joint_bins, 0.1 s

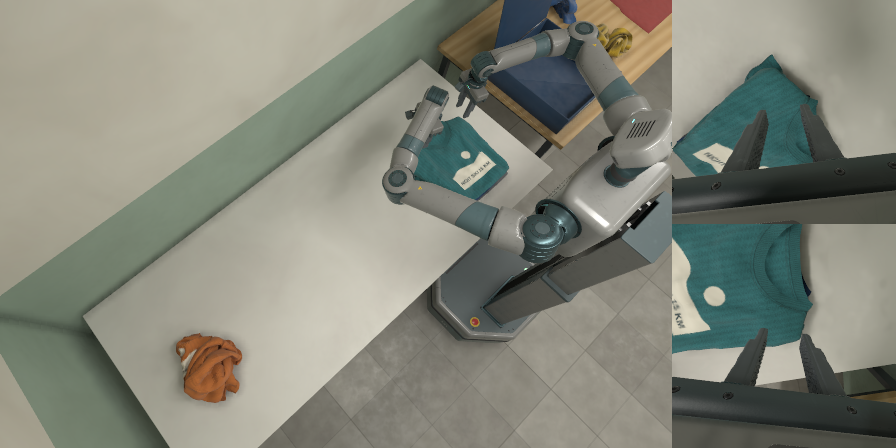R joints 83 36 -92 102 83 -85 -4, 601 -171 978, 0 0 -100, 94 -33 0, 46. L joints 74 21 -78 94 75 -96 141, 616 53 978, 0 0 -100, 94 -33 0, 46. Torso joints 801. Base. Camera 172 893 2425, 26 -23 -94, -67 -75 -1

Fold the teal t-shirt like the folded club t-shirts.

126 127 126 125 126 130 112 92 124 128 128 127 124 129 140 92 128 128 128 128
